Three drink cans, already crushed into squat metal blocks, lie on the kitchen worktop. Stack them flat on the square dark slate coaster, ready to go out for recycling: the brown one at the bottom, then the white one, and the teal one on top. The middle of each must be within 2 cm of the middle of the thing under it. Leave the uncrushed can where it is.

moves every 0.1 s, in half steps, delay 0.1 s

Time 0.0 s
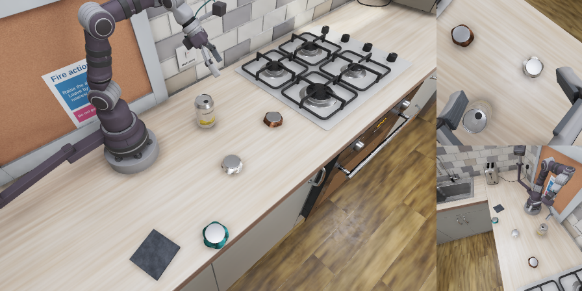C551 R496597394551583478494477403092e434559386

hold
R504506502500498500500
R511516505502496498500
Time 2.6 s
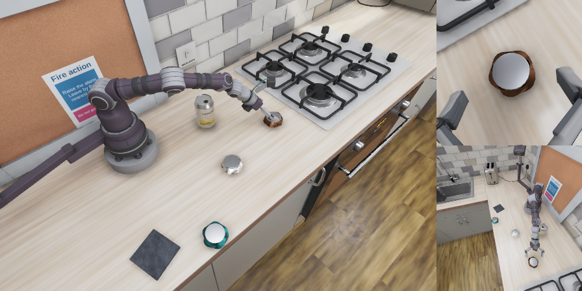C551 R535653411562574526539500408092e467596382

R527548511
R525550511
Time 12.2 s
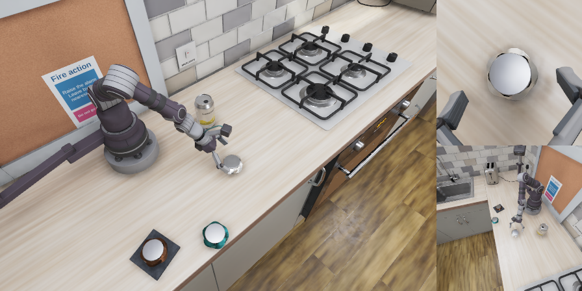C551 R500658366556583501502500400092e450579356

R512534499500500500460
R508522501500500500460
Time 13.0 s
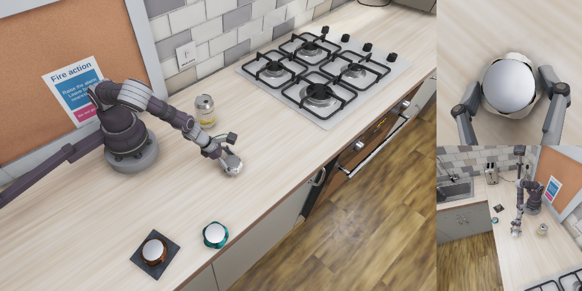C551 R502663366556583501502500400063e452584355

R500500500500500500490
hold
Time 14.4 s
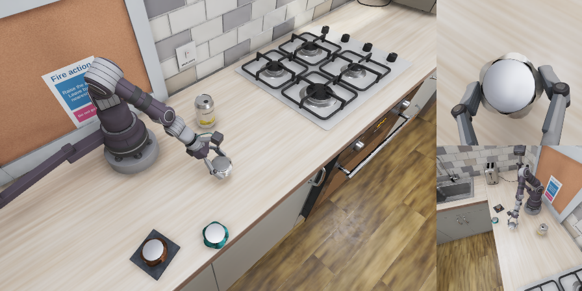C551 R492650354556583493487500401063e439571355

R416480395500534502500
R416486393500534500500
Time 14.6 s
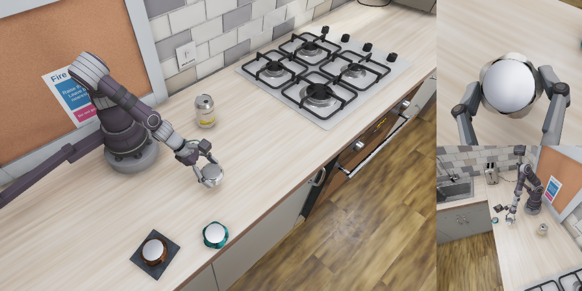C551 R485647345555583488479500402063e434568355

R416492393500534500500
R416496393500534500500
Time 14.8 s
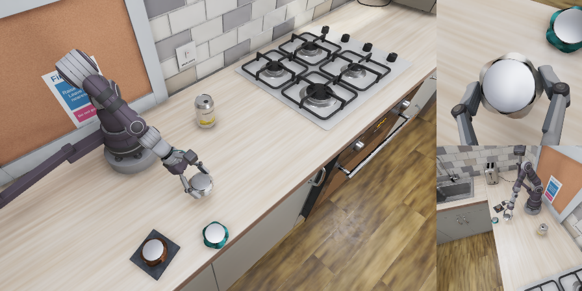C551 R477646334553583482467500406063e427567355

R418500397500532502500
R425502404500530502500
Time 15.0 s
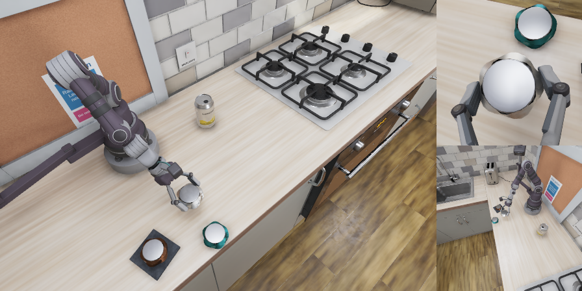C551 R472645328552583478460501408063e425567354

R434504417498526502500
R451504438498520500500
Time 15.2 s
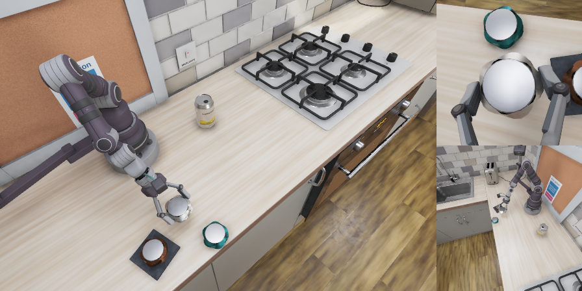C551 R464646318549583473451501413063e421569352

R465504457498514500500
R483502478
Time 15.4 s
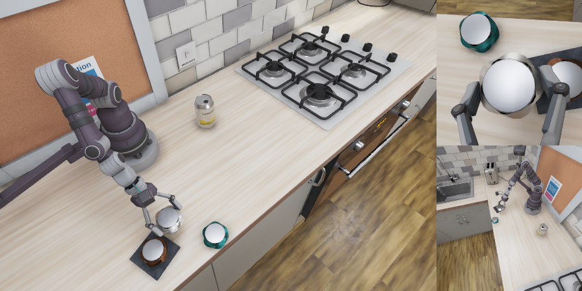C551 R460646313547583470446500416063e420570351

hold
hold
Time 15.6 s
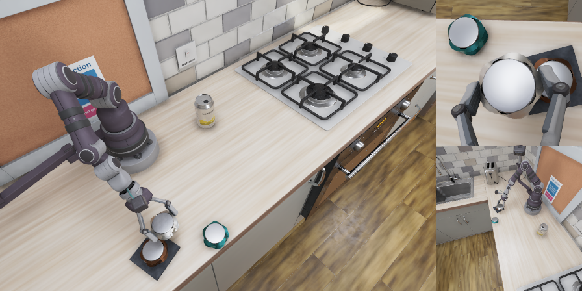C551 R458646311547583469444500417063e420570351

hold
R500500500
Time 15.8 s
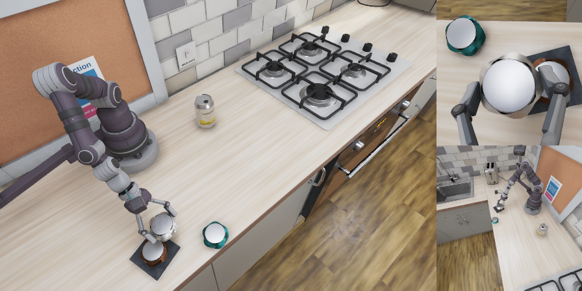C551 R458646311547583468444500417063e420570351

hold
R497500496500502500500
R490502487500504500500
R479510473500508500500
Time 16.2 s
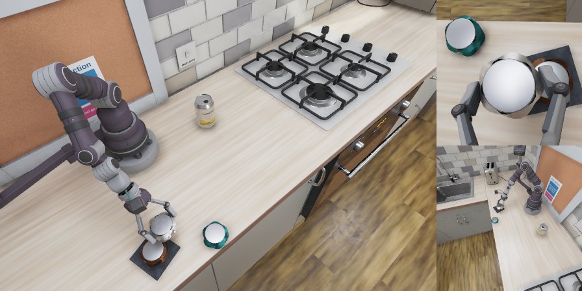C551 R457646310546583468443500418063e420570350

R468518462500512500500
R465526457500512500500
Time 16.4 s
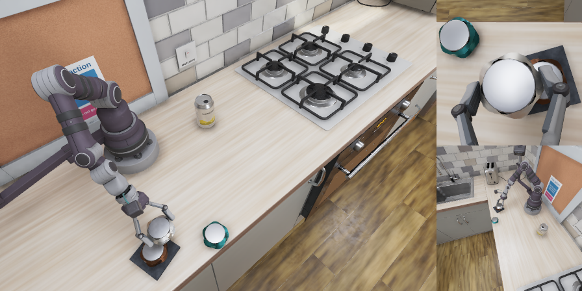C551 R455647307546583467441500419063e419571349

R468532462500512500500
R477536471
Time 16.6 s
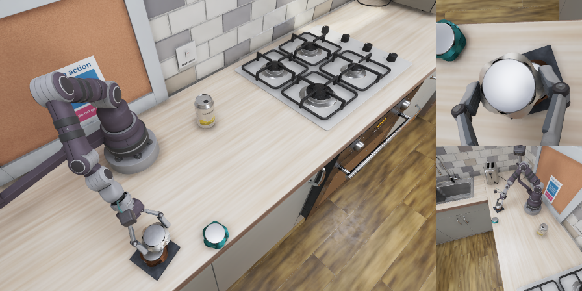C551 R453649304545583466439500421063e418573348

R484534480500506500500
R491530489
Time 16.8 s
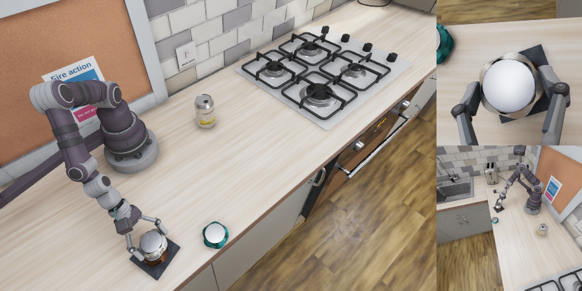C551 R451652302544583465437500422063e417575346

R497520494
R498512498500502500529
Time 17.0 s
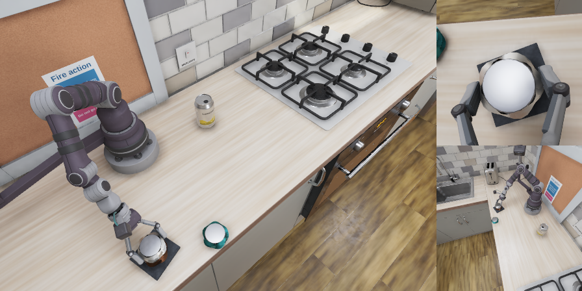C551 R451655301544583464437500423063e417578344

hold
R500504500
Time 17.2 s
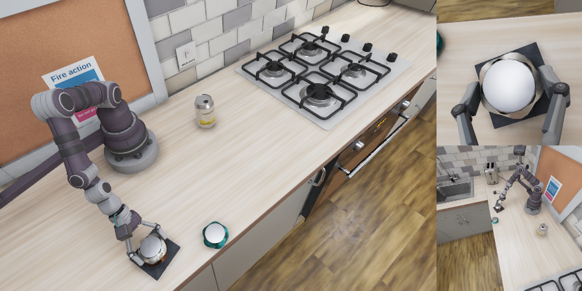C551 R450656301543583464436500423066e417579343

R500502500
hold
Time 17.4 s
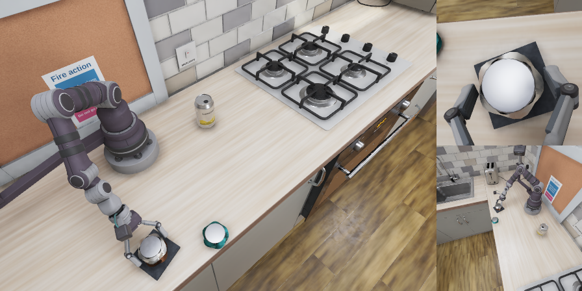C551 R450656301543583464436500423081e417579343

hold
hold
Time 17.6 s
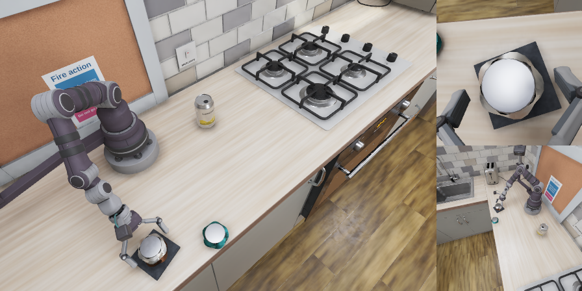C551 R450656301543583464436500423092e417579343

hold
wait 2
R500488502
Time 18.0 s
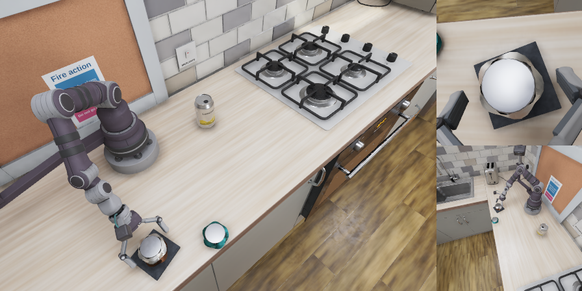C551 R450656301543583464436500423092e417579343

R501474504
R511454511500498500500
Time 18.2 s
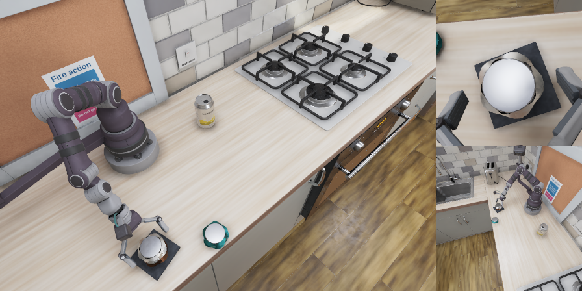C551 R450655301543583464436500423092e417578343

R526442517500496500500
R557448525498494500500
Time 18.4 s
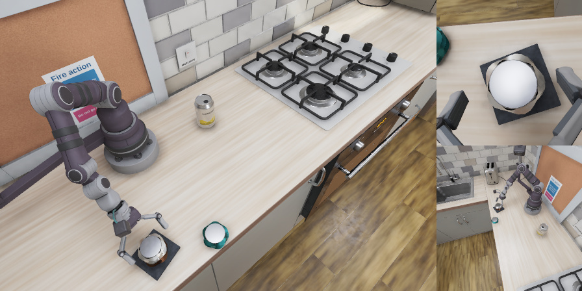C551 R452650303544583465437500423092e418574347

R587466531498492498500
R612492538498490498500
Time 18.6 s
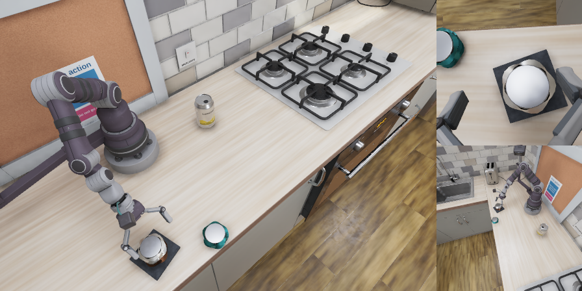C551 R458646305544582465438500421092e420572349

R620512543498488498500
R613524544498490498500
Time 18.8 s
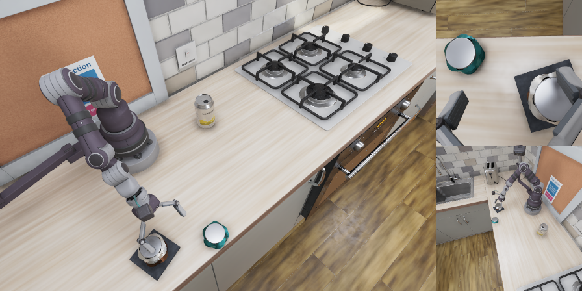C551 R465646307545582466440500420092e423572349

R600528540499490496500
R575524529
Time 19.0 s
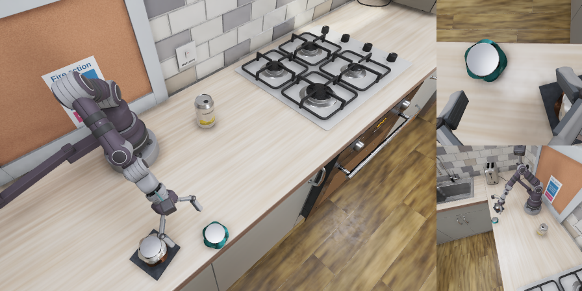C551 R475648311547582467442500418092e428573348

R552518520
R529512512
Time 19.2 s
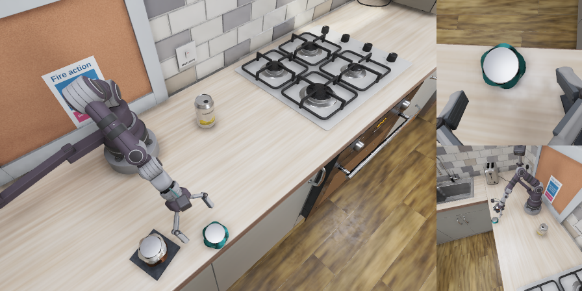C551 R482651313549581467444500417092e433577347

hold
hold
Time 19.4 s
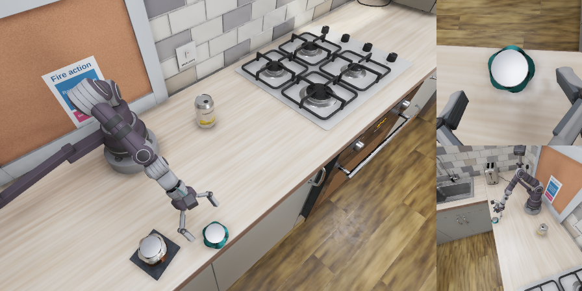C551 R483651314549581467444500417092e434577347

hold
hold
R504508497
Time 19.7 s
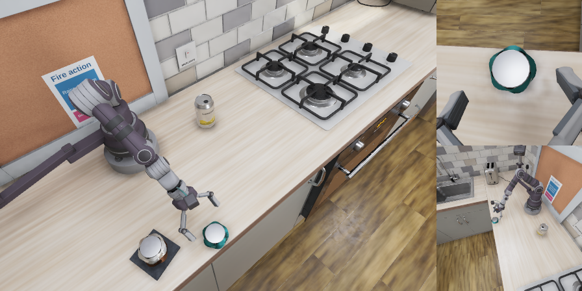C551 R484651314549581467444500417092e434577347

R509520493
R516536488500498500500
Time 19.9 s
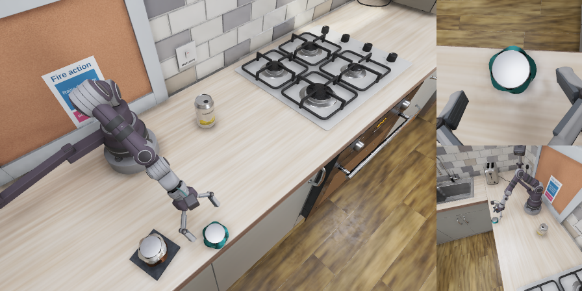C551 R484653314549581467444500417092e435578346

R520546486
R520548486
